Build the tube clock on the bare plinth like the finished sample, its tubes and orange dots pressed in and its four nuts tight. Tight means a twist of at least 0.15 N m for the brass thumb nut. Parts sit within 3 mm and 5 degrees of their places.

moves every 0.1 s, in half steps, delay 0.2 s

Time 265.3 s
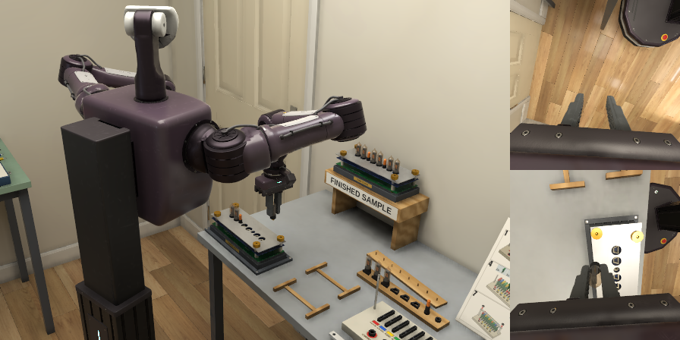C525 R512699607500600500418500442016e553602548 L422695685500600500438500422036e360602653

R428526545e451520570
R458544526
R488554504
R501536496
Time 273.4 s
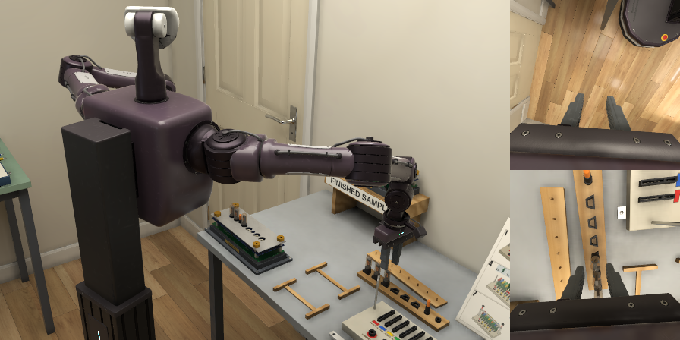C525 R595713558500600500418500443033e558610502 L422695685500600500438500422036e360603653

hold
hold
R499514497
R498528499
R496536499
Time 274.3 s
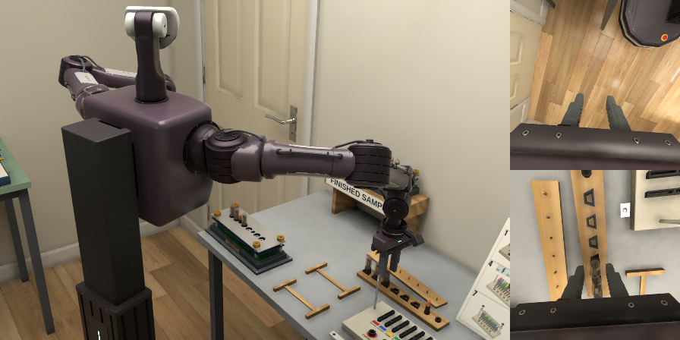C525 R594720559500600500418500443033e559612505 L422695685500600500438500422036e360603653

R499504497
hold
R498498499500500500474
hold
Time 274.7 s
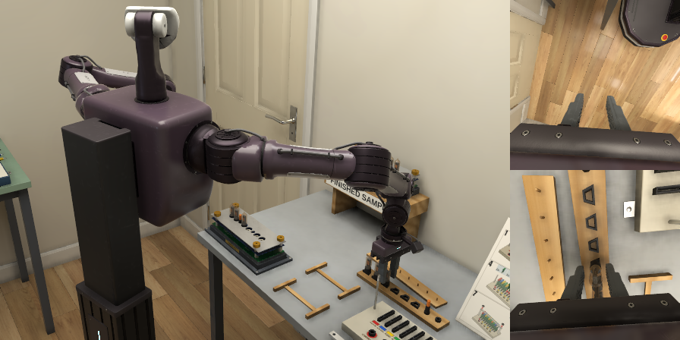C525 R595724559500600500418500443033e559614506 L422695685500600500438500422036e360603653

hold
hold
hold
hold
hold
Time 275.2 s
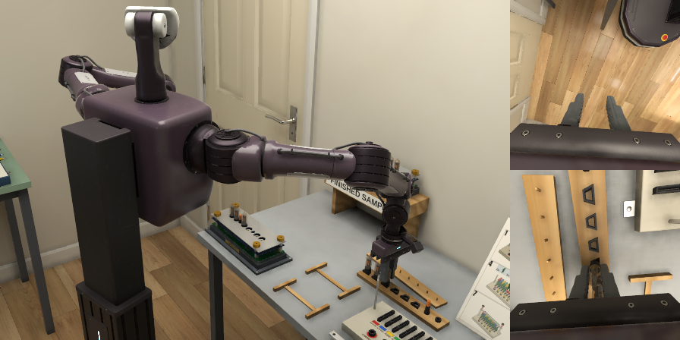C525 R595724559500600500418500443017e559614506 L422695685500600500438500422036e360603653

hold
hold
hold
R497498497
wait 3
R500484500
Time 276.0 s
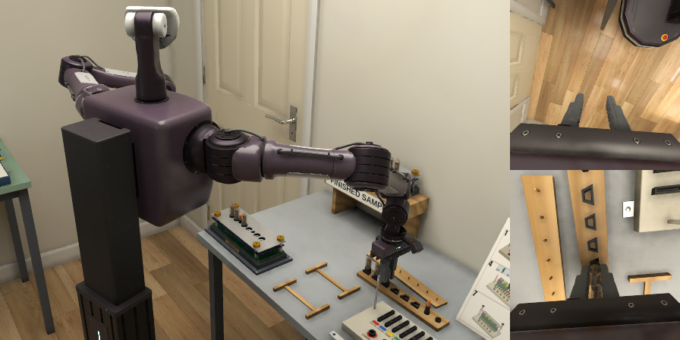C525 R594724558500600500418500443016e559614506 L422695685500600500438500422036e360603653

R498470499
R499454497
R497440497
R488422504
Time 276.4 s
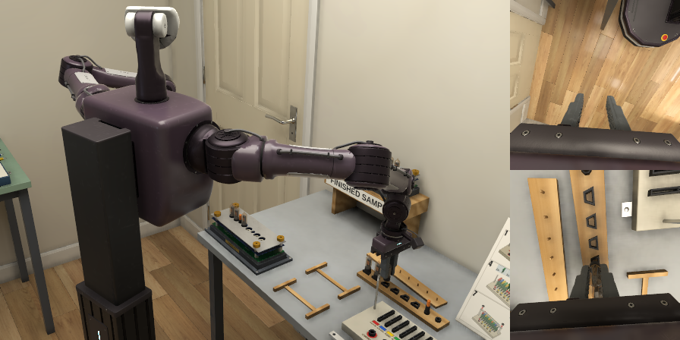C525 R594720558500600500418500443016e559613505 L422695685500600500438500422036e360603653

R472414514e496470488
R448432529
R425458540
R413478547
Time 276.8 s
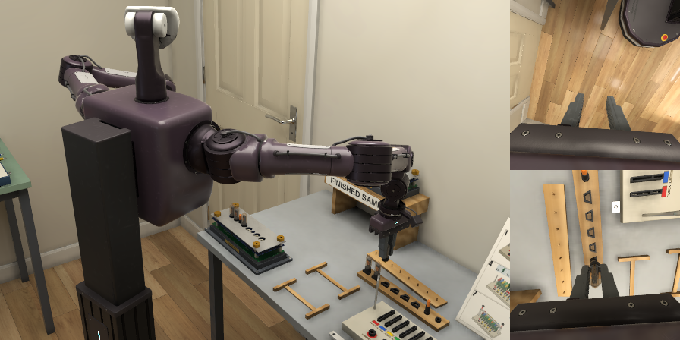C525 R590703561500600500418500443016e558608500 L422695684500600500438500422036e360602653

R409486552
R409492552e507490540
R408494549
R409492550
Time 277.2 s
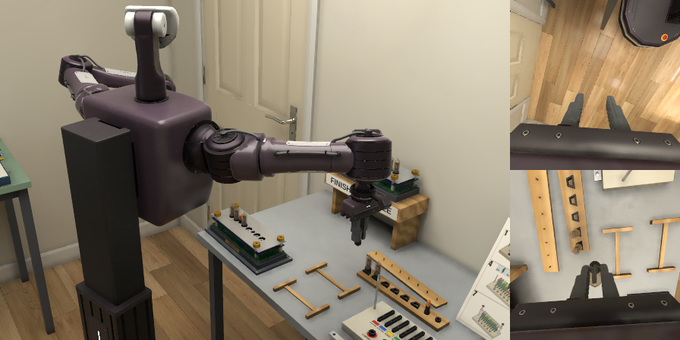C525 R571699572500600500418500443016e558606502 L422695685500600500438500422036e360602653

R409492550
R409492550e503492566
R409492550e499484571
R409492550e494476580
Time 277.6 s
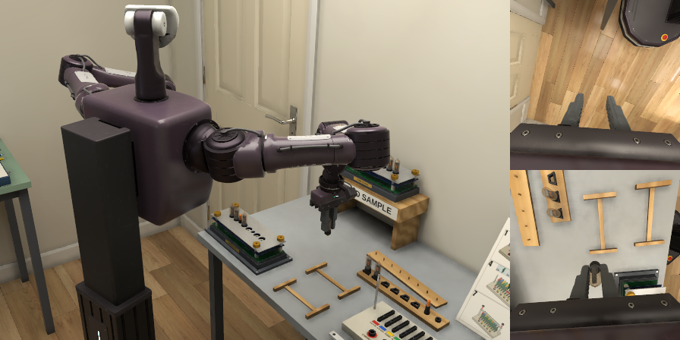C525 R551697583500600500418500443016e560605512 L422695685500600500438500422036e360602653

R409492550500498500500e492478582
R410492548e487488582
R410492548e480496586
R409492550e473488588
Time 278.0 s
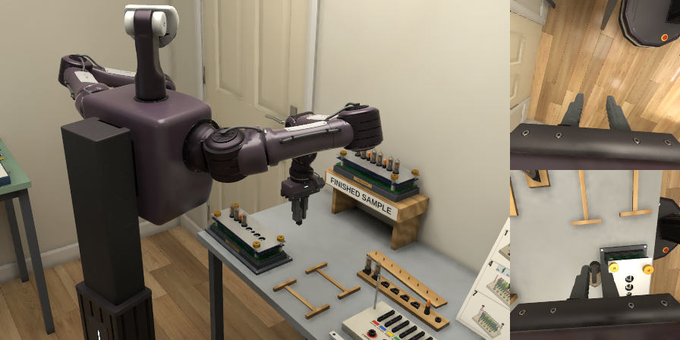C525 R531696594500600500418500442016e558600529 L422695685500600500438500422036e360602653

R411492550e464478587
R412494548e455484588
R415502545
R435530535
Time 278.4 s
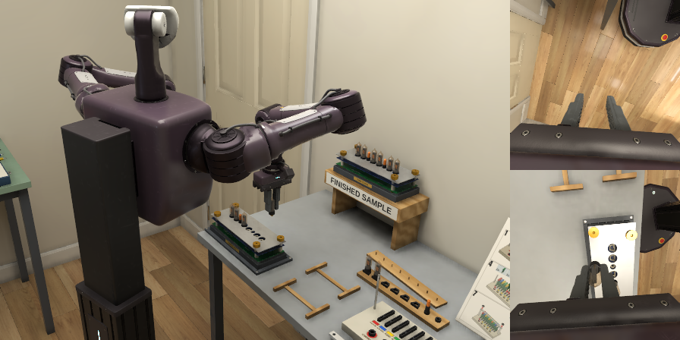C525 R511694606500600499418500442016e552597548 L422695685500600500438500422036e360602653

R461558521
R485566508
R496558499
R499534496
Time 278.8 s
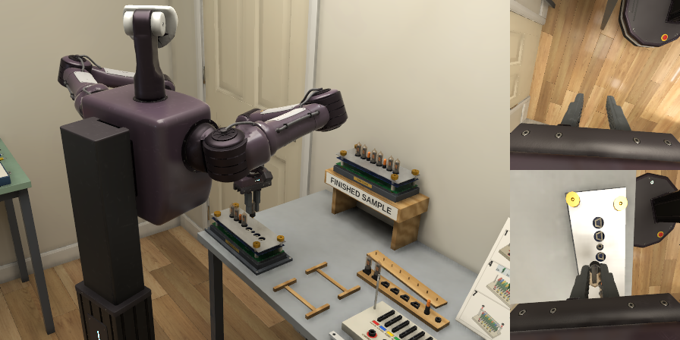C525 R498703613500600499418500442016e544601563 L422695685500600500438500422036e360602653

hold
R501498498
hold
hold
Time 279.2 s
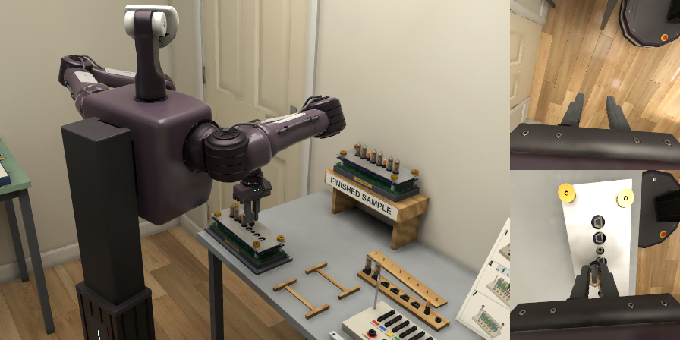C525 R498709613500600500418500442016e543606565 L422695685500600500438500422036e360602653

hold
R503498497
R504498495
hold
hold
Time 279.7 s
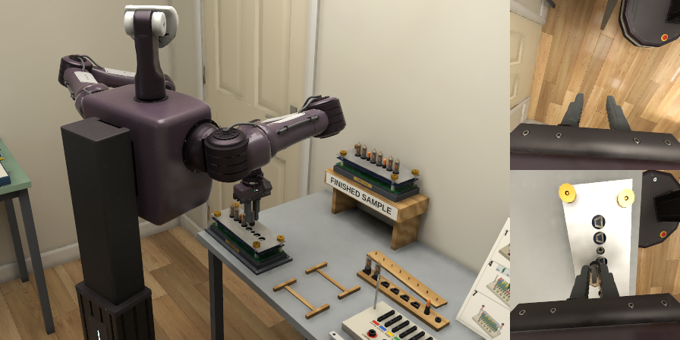C525 R498709613500600500418500442016e543606565 L422695685500600500438500422036e360602653

hold
R496500494
R491502490
R487502489e496498505
R489502490e496498505
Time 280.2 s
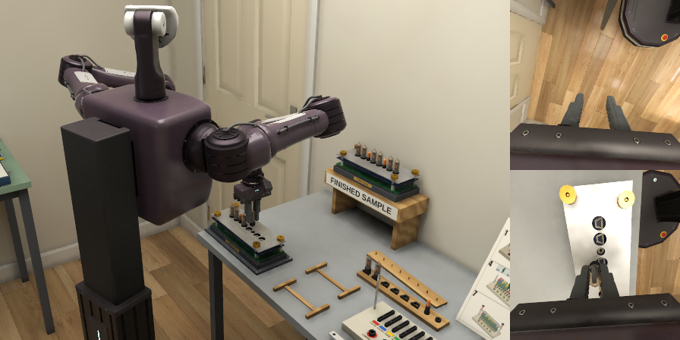C525 R498709612500600500418500442016e544606565 L422695685500600500438500422036e360602653

Re499500502
hold
hold
R499504496
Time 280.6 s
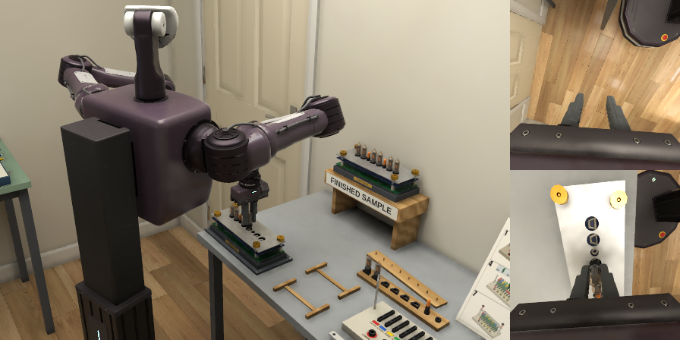C525 R496710611500600500418500442016e543606565 L422695685500600500438500422036e360602653

R499508497
R499508497502500501500
R499506497
R501506498
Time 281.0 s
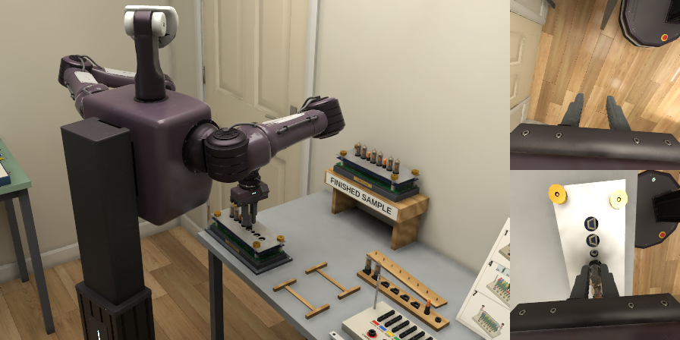C525 R496711611500600500418500442016e543607565 L422695685500600500438500422036e360602653

R501506498
R499506497
R499506497
hold
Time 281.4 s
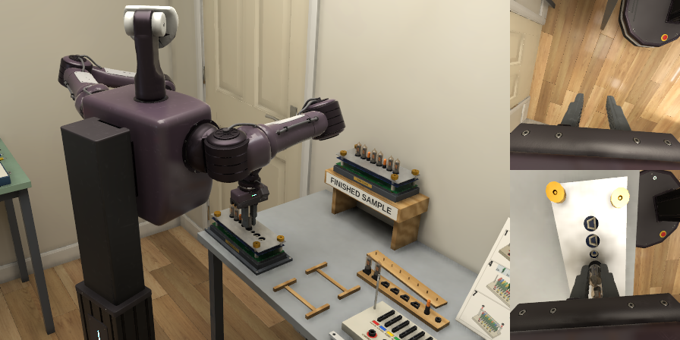C525 R496713611500600500418500442016e543608565 L422695685500600500438500422036e360602653

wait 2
R501504496
R501510496
R501516496
R501520496
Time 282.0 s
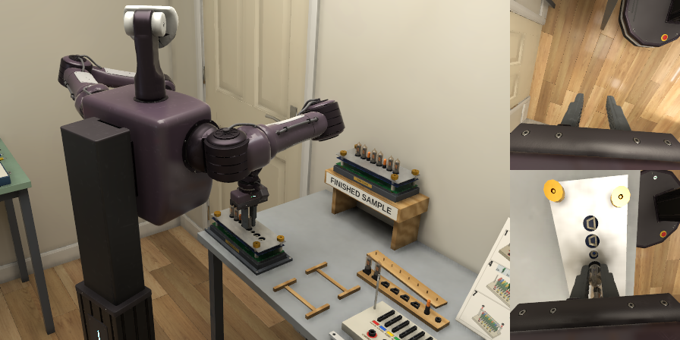C525 R496714611500600500418500442016e543609566 L422695685500600500438500422036e360602653

R501520496
R501518496
R501508496
R501498496
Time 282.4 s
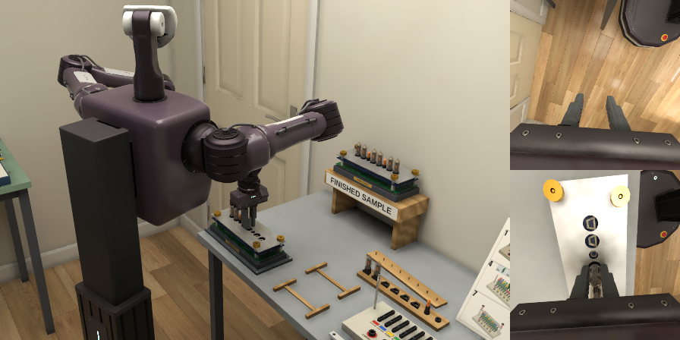C525 R496714611500600500418500442016e543609566 L422695684500600500438500422036e360602653

R501496496
hold
hold
hold
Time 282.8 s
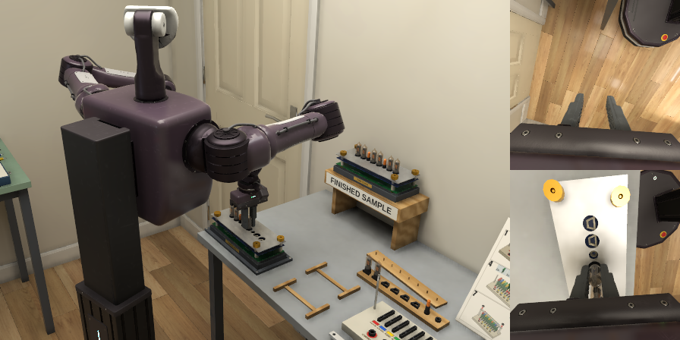C525 R496714611500600500418500442016e543609566 L422695685500600500438500422036e360602653

hold
R501496496500500500517
R501498496
hold
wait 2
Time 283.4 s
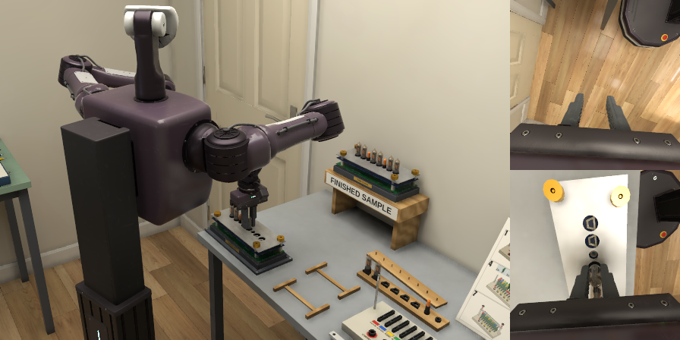C525 R496714611500600500418500442016e543609566 L422695685500600500438500422036e360602653

hold
hold
hold
hold
hold
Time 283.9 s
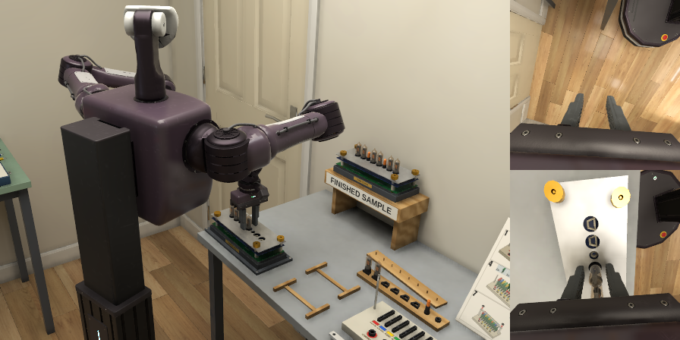C525 R496714611500600500418500442033e543609566 L422695685500600500438500422036e360602653

hold
R499500497
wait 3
R499472496
R502446494e506462489
R520434486
R539436471
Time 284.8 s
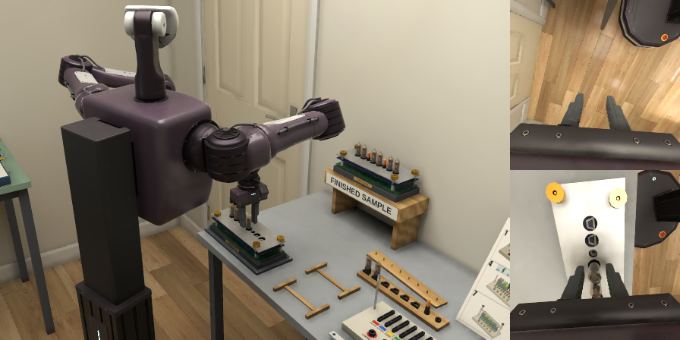C525 R496710611500600500418500442033e543608565 L422695685500600500438500422036e360602653

R560460455
R579488442
R586502438
R584504438e531494415
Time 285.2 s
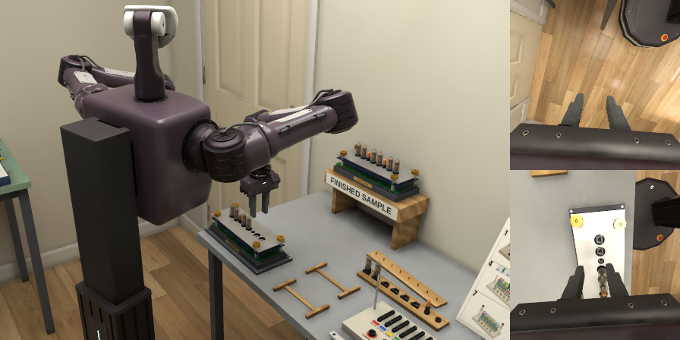C525 R506699604500600500418500442033e549600555 L422695685500600500438500422036e360602653

R582504437
R582504439
R584506440
R586506438
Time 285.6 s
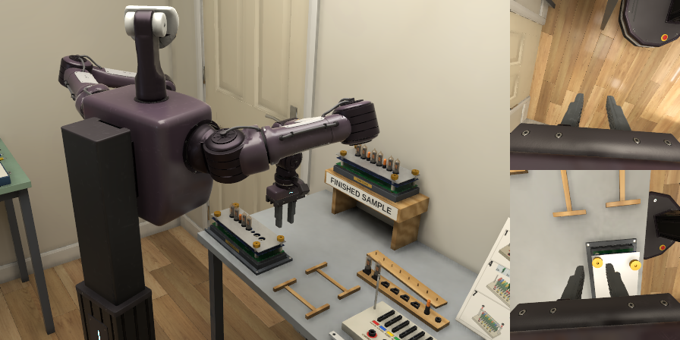C525 R525700591500600500418500442033e557599535 L422695685500600500438500422036e360602653

R584506438e501504420
R584506438e497506427
R584506440
R584506440e491524432
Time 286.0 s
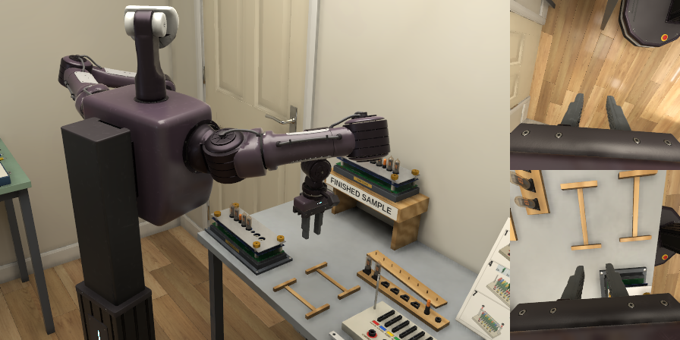C525 R544702578499600500418500442033e559601514 L422695685500600500438500422036e360602653

R584504440
R582504439
R584504440501502498500
R584506440
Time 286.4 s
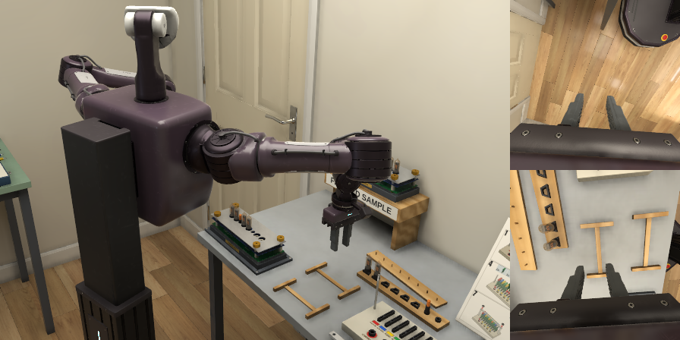C525 R563703565499600500418500442033e557605498 L422695685500600500438500422036e360602653

R584506440
R581504441
R581504441
R582504439
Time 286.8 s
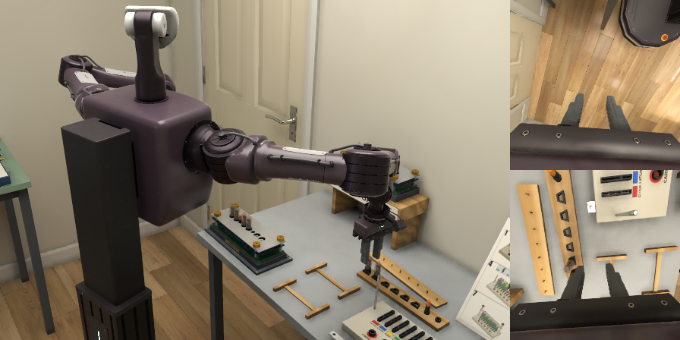C525 R582705551500600501418500443033e554608489 L422695685500600500438500422036e360602653

R582504439
R583504441
R582508443
R575514445
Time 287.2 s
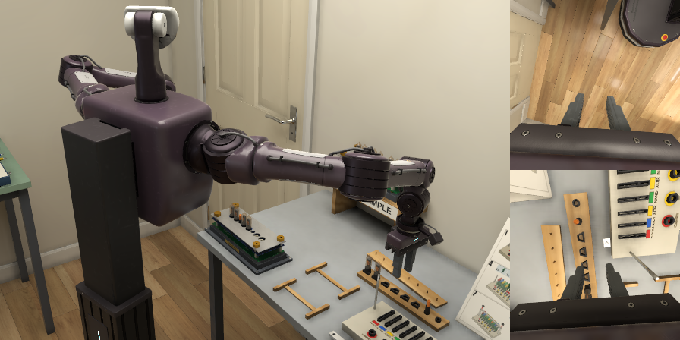C525 R601706538500600501418500443033e554610487 L422695685500600500438500422036e360602653

R551526462
R523532480e510518527 Le506496502
R506522494
R499506497
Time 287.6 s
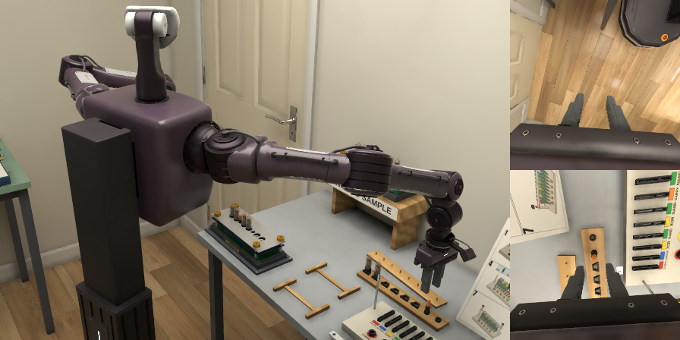C525 R615711529500600501418500443033e556611493 L422695685500600500438500422036e360602653

hold
hold
hold
hold
